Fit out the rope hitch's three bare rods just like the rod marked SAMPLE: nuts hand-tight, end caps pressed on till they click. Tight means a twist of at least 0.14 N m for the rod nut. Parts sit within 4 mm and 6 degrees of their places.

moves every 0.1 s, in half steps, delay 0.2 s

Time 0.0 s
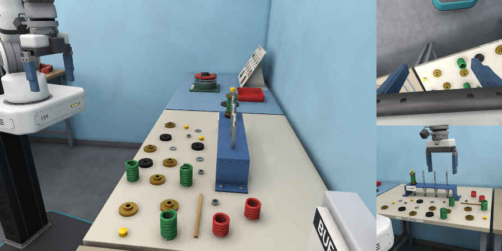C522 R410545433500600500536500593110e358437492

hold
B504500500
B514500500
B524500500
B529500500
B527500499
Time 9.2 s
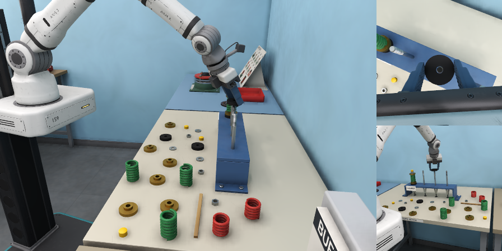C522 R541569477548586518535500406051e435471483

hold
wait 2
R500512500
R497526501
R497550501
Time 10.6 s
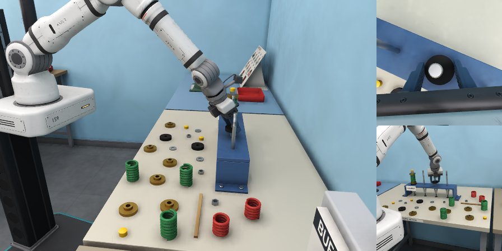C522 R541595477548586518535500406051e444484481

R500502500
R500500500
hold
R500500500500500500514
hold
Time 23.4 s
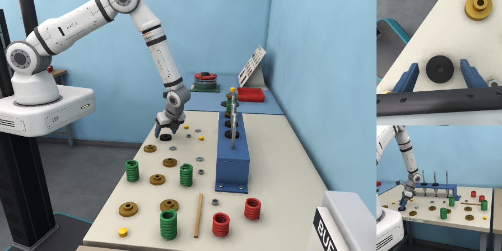C522 R475622524473586544585500552069e448488499

hold
R500500500
R498500499500500500475
hold
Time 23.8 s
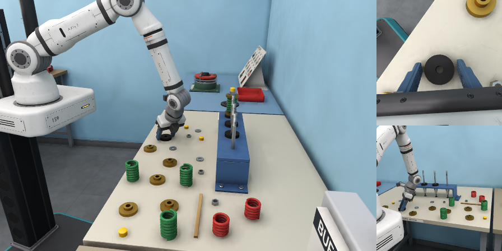C522 R475624525473586544585500552061e450491499

hold
hold
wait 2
R500488500
R504472497500502500500
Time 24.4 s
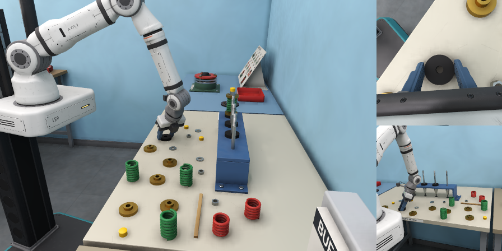C522 R475624524473586544585500552051e450491499

R511450487501510498500
R519434471500522500500
R535430448500540500500
R549434428500554500500
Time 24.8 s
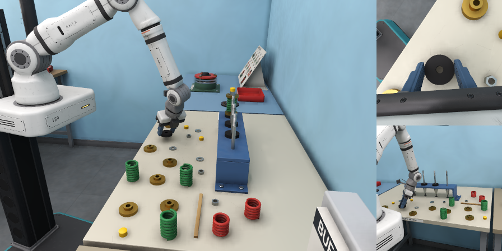C522 R477617523476586545588500548051e448487498

R558440420500564500500
R560440416500566500500
R560442416500566500500
R559440413500564500500
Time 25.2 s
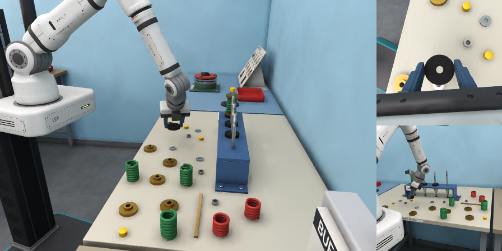C522 R487604508494586551599500511051e441477488

R559440413500566500500
R561440414498566499500
R561440414498566499500
R560440411498566499500
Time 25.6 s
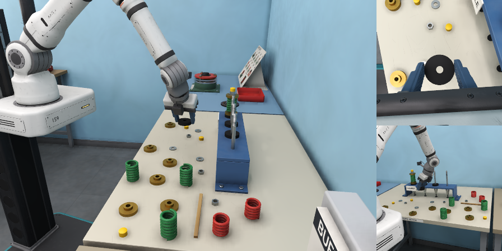C522 R499592491518586549594501465051e433470479

R560440411500566500500
R560438411500566500500
R560438411498568499500
R558440411498566499500
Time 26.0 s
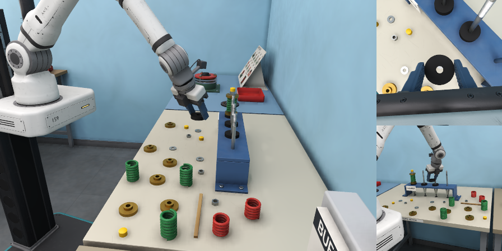C522 R511579473537586536568501427051e427465475

R554446420498560499500
R547452429498552499500
R534464450498538499500
R520478470501524498500
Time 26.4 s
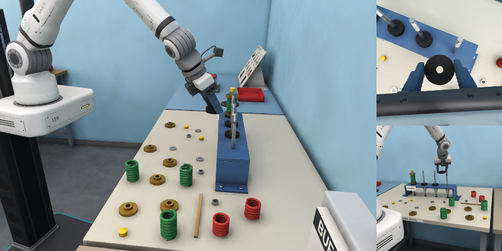C522 R523568455549586516530500405051e424463474

R509492487500512500500
hold
R500498500
hold
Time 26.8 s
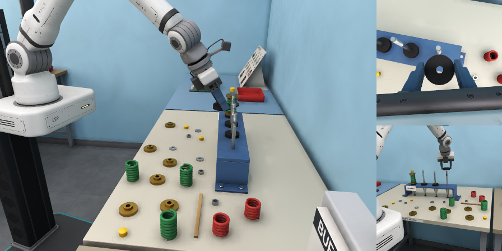C522 R527564450551586508515500401051e424463474

hold
hold
R508500502
R518502504
R535504506
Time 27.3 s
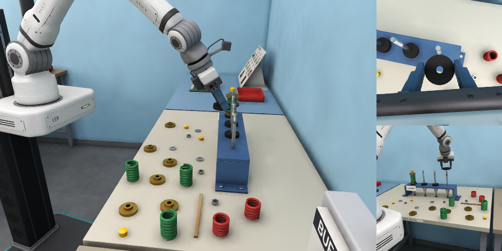C522 R527564450551586508515500401051e424463474

R547506508
R547510508
R535516506
R517518502
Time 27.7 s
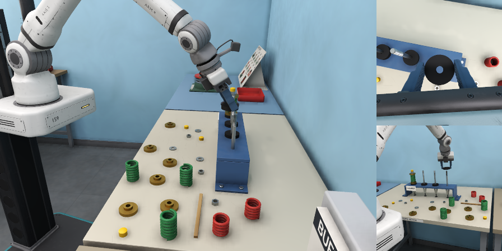C522 R534565451550586508515500401051e428467474

R506518501
R500514500
R499510502
hold
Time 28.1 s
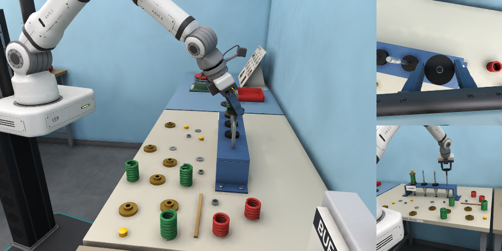C522 R538569451551586508515500401051e432471474

hold
hold
R500512500
R500526500
R500550500
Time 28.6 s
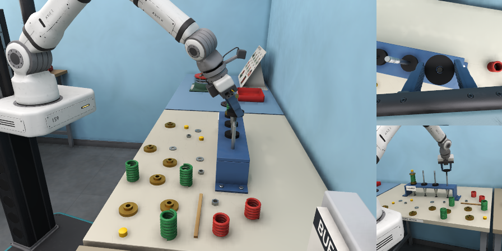C522 R538570452551586508515500401051e433471474

R498568499
R498584499
R498586499
R500580500
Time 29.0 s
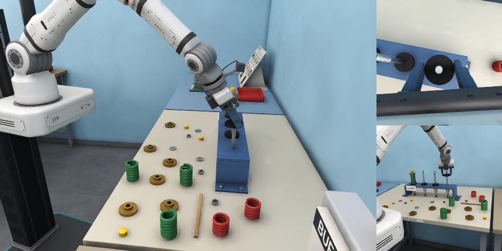C522 R538581452551586508515500401051e436476473

R499566502
R500544500
R497526501
R498510499
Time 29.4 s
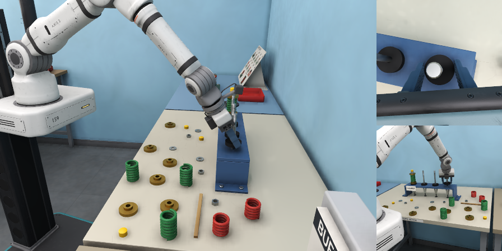C522 R538596452551586508515500401051e441484471

hold
R500500500
hold
R500500500500500500514
R500500500500500500513
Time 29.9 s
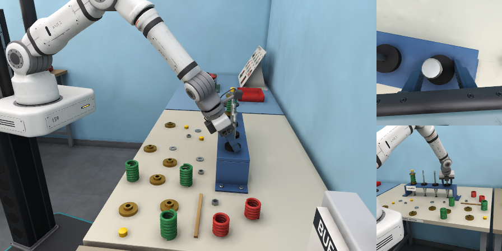C522 R538599451551586508515500401051e442486470

hold
hold
hold
hold
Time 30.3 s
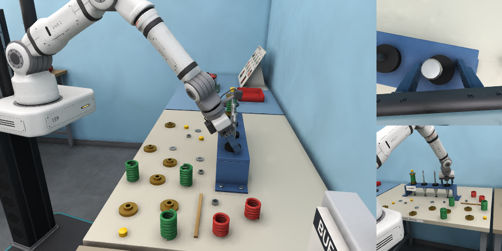C522 R538599451551586508515500401064e442487470

R487494498
R473488496
R447478489500498500500
R425476480500492500508
R405486466500482500500
R398502453502470501500
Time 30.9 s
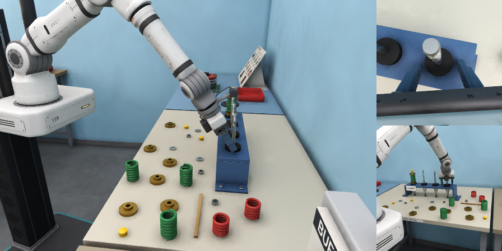C522 R532597451551586508515500401064e439482470

R399516443502462501500
R402522437500458500500
R402524437500456500500
R401524439500456500500
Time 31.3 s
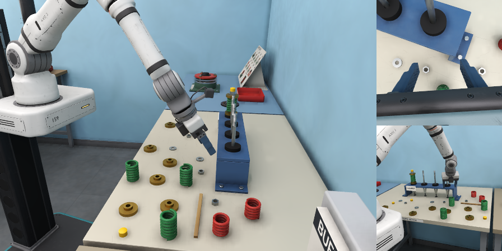C522 R513596442549586517533500406072e431476461

R402524437502456501500
R402524437502456501500
R400526436499456502500
R399524438499456502500
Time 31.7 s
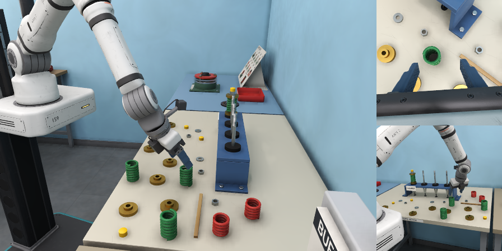C522 R493601429542585531560500420072e424478447

R400524436500456500500
R403528438500458500500
R420542449499464502500
R442554464499474502500
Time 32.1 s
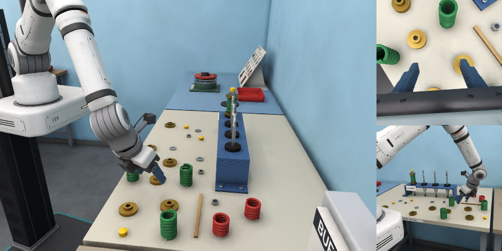C522 R472606416530585542582500443072e416483435

R469554482499486502500
R488540492
R498520499500498500500
hold
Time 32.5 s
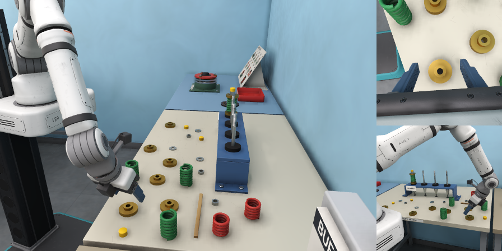C522 R459616408521586547591500460072e413492426

hold
hold
R500510500
R501522498500500500489
